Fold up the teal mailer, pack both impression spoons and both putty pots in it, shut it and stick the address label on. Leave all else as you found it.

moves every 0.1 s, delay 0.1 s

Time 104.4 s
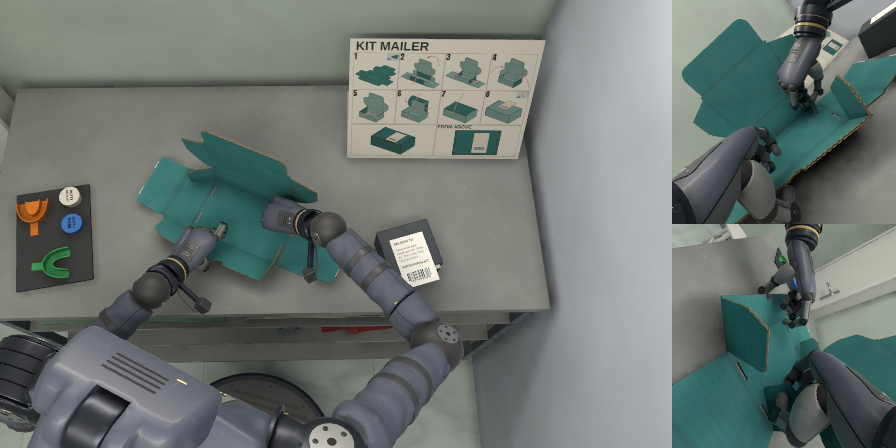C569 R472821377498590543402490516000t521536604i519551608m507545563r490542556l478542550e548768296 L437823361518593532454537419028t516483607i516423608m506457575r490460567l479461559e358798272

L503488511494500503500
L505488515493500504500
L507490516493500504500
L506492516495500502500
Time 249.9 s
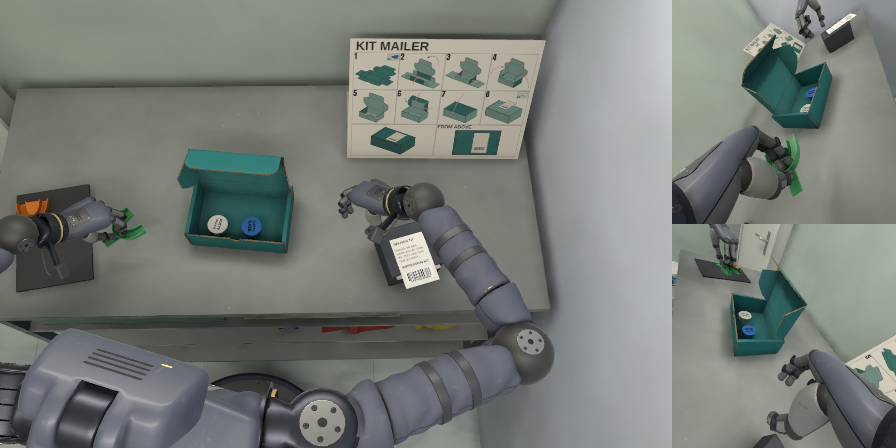C569 R515793366488598488429500570045t515517625i524577625m507577625r490540566l479539559e575731288 L388801361509599508426512434003t515458623i523439625m506440625r490457556l478458551e310752282

L531496507502489498500e523537510
L511498502501495499500
hold
Lt500492498m500504498
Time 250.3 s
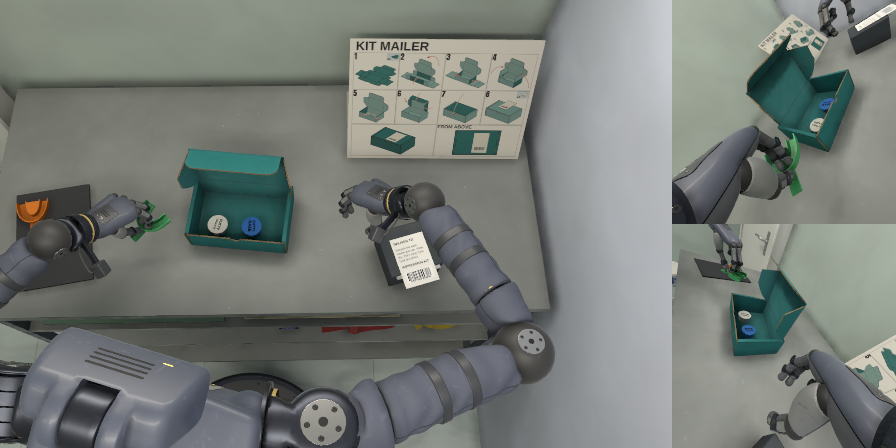C569 R515794367488598488429500570045t515517625i524577625m507577625r490540566l479539559e575731288 L399799363510599512436515425003t515458623i523439625m506440625r490457556l478458551e319767287

hold
hold
L522501502501492500500
L543501503502484499500
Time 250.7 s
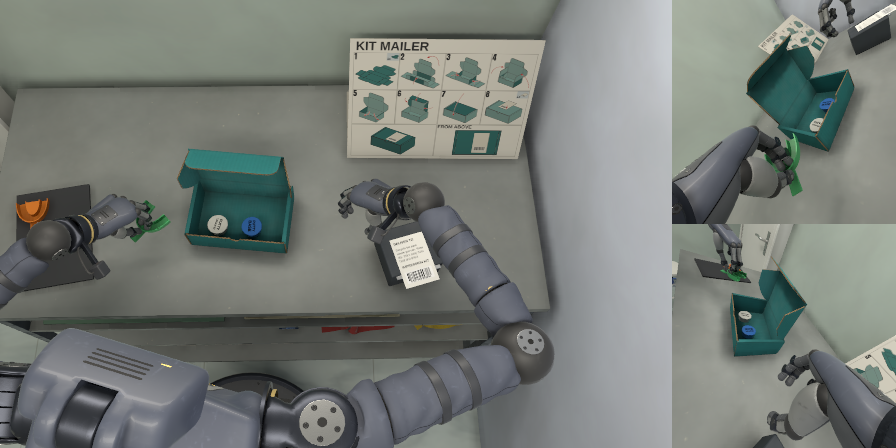C569 R515793366488598488429500570045t515517625i524577625m507577625r490540566l479539559e575731288 L399800363510599512437515424003t515458624i523439625m507440625r490457556l478458551e319767286

L553499504503480498500
L552499504503480499500
L552500505503481499500
L551500506503482499500
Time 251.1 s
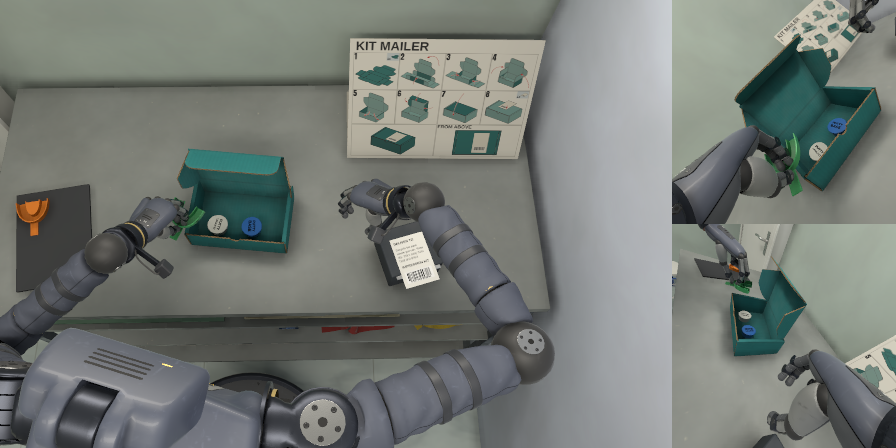C569 R515793366488598488429500570045t515517625i524577625m507577625r490540566l479539559e575731288 L421800365508598518461520410003t515458624i523439625m507440625r490457556l478458551e341787293

L550500509502485500500
L550501512501487500500
L550502515501489500500e553501524
L549504517501491500500e545493528
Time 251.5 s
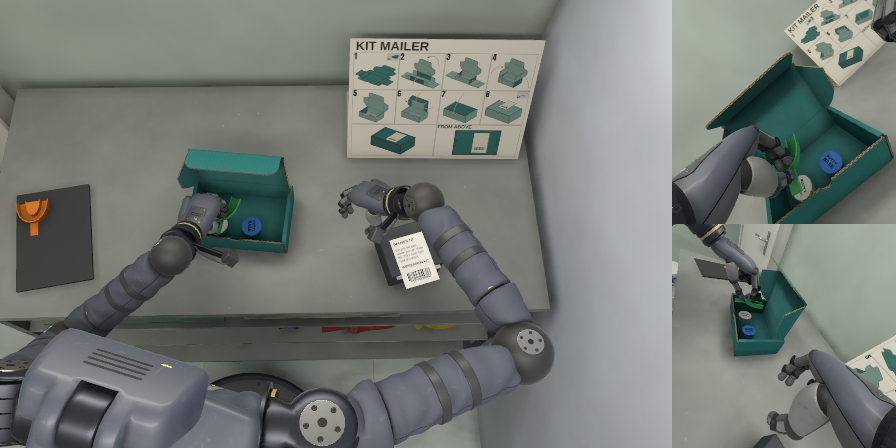C569 R515793366488598488429500570045t515517625i524577625m507577625r490540566l479539559e575731288 L440800369505598521480522404003t515458624i523439625m507440625r490457556l478458551e370796300

L546506518500491500500e546491523
L543512516497492500500
L530526512493495500500
L516539507490497500500
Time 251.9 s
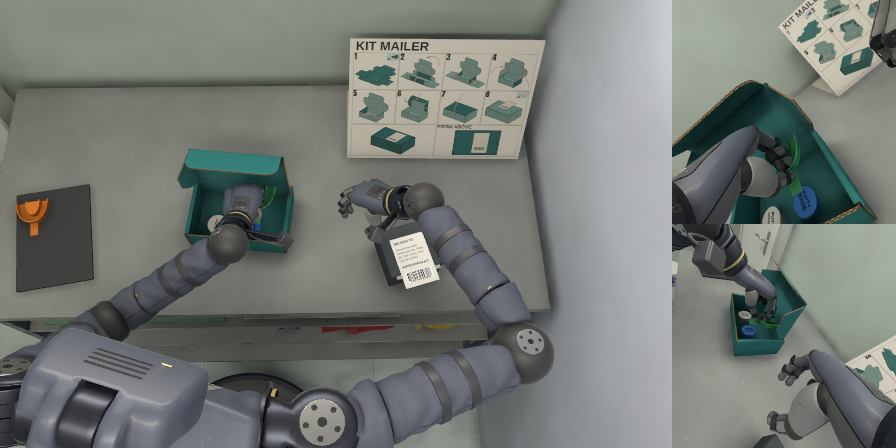C569 R515793366488598488429500570045t515517625i524577625m507577625r490540566l479539559e575732288 L462804377501598519494519402003t515458624i523439625m507440625r490457556l478458551e391793310

L505541504487499500500e507497503
L500535502486500500500e499493511
L498525502492500500500e496495509
L499517501497500500500
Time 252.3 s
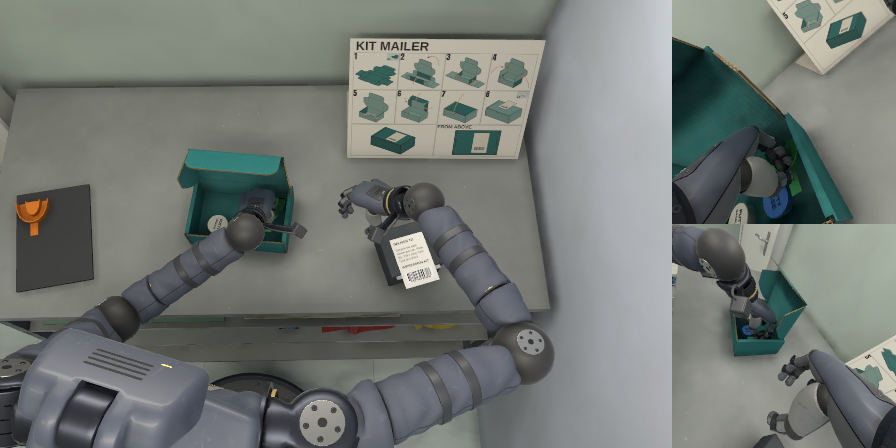C569 R515793366488598488429500570045t515517625i524577625m507577625r490540566l479539559e575731288 L465820378500600501496501400003t515458624i523439625m507440625r490457556l478458551e396791312

L500508500
L500502499
hold
hold
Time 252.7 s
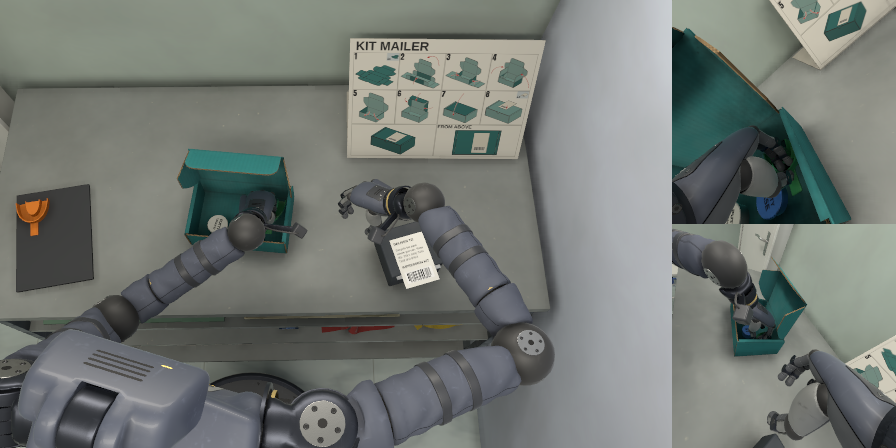C569 R515793366488598488429500570045t515517625i524577625m507577625r490540566l479539559e575732288 L465823378500600500496500400003t515458624i523440625m507440624r490457556l478458551e395791312

Lt500494498i500503499
Lt500498500i500501500m500501500
Lt500501500i500499500m500499500
Lt500502500i500498500m500498500
Lt500504500i500496500m500496500
hold
Li500499500
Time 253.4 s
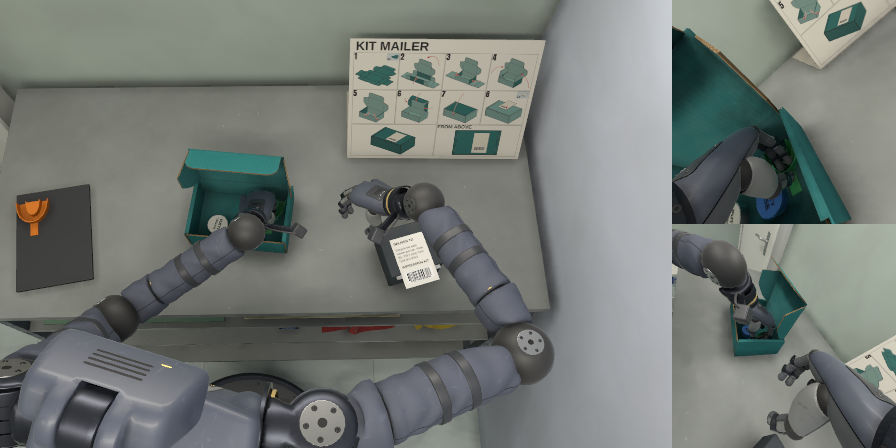C569 R515793366488598488429500570045t515517625i524577625m507577625r490540566l479539559e575732288 L465823378500600500496500400007t515460624i524437625m507439624r490457556l478458551e395791312

Lt500503500m500496501
L499501500t500503500m500496501
L499495500t500503500i500501500m500495501
L499485500i500502500
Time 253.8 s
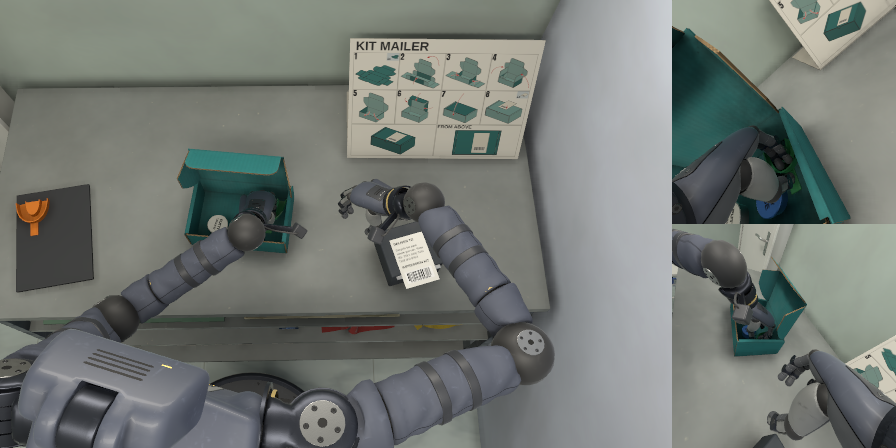C569 R515793366488598488429500570045t515517625i524577625m507577625r490540566l479539559e575732288 L465823378500600500496500400012t515463624i524436625m507436624r490457556l478458551e395791312

L499467500t500502500i500503500m500499501r500501501l500501501
L496454499t500504500i500502500m500503500r500501502
L484455494500499500500m500505500r500502506l501502505
L470466488r500501504l501501504
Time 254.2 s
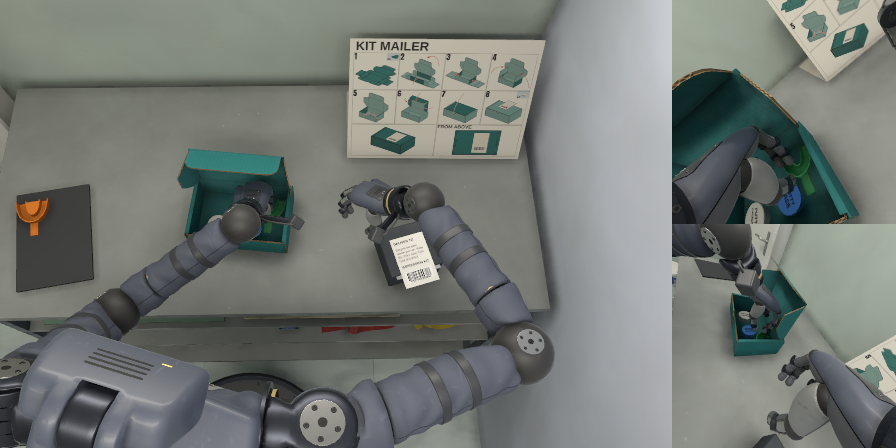C569 R515793366488598488429500570045t515517625i524577625m507577625r490540566l479539559e575732288 L463808378501600500496500400014t515467624i524439625m507436625r490458557l478459552e396789315

L457481483500498501500r500501507l501502504e469506495
L450493481500497500500i500499500r500501505l501501503e459508490
L448499481499497500500r500501503e450503491
L448500482499497500500r500500501l500500502e449499490
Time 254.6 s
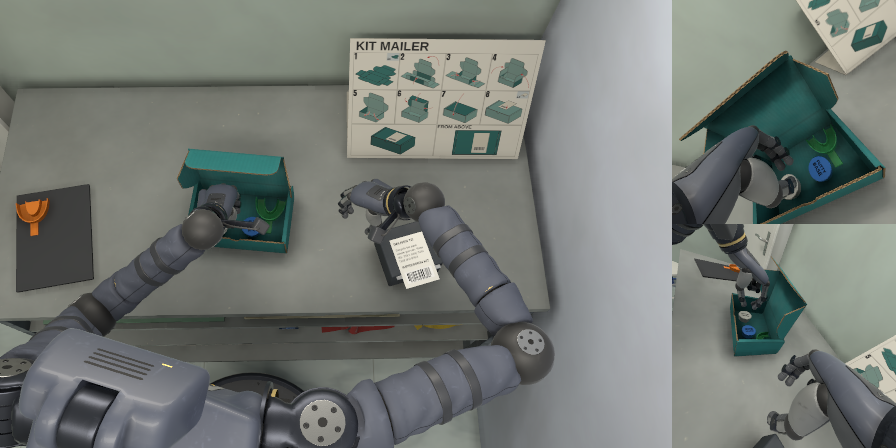C569 R515793366487598488429500570045t515517625i524577625m507577625r490540566l479539559e575732288 L445801370501600501499501400014t515468624i524438625m507438625r490460565l479461557e384791313

L446500487499497501500r500500501e452499485
L445500492499497501500e454499481
L445500497500497500500l500499501e455495481
L445501500500497500500
